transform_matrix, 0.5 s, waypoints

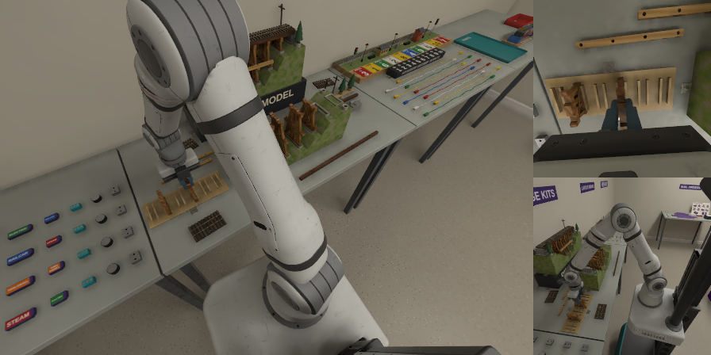R 488 151 68, 1 -1 -100, 10 -99 1, 11. Base. Head -27 53. Camera -11 117 676, 53 -27 -80, -45 -89 0
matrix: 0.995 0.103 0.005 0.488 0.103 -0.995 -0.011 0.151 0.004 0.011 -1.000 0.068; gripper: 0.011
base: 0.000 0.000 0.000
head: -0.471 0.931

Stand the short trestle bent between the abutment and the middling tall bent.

matrix: 0.995 0.104 -0.001 0.497 0.104 -0.995 -0.005 0.055 -0.001 0.005 -1.000 0.226; gripper: 0.007
